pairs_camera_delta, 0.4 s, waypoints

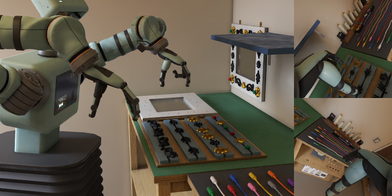R -73 35 819, 3 97 25, 98 2 -21, 81, tips 13 -10 103, 18 89 104, 3 90 105. L 92 -46 1192, 3 97 25, -98 -2 20, 47, tips 13 3 104, 13 -77 103, 5 -37 63. Base. Camera 495, -3 -97 -24

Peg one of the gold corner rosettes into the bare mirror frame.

R: position x=+0 y=+0 z=-1 | L: position x=+63 y=+74 z=+7 rotation rx=-0.1 ry=+0.1 rz=-0.1 grip=-13 thumb thumb_x=+0 thumb_y=-11 thumb_z=-12 index index_x=+0 index_y=+6 index_z=-11 middle middle_x=+0 middle_y=+1 middle_z=-1 | base forward=+0 left=-1 turn_left=-0.1
